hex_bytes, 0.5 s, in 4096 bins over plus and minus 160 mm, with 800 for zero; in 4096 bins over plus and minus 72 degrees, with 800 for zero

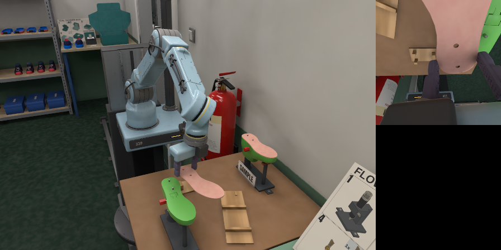R 10 504 699, -8 100 3, -81 -5 -59, 51. Camera 698, 0 46 89, 100 1 0

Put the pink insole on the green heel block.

78F9F98E88637859926B8
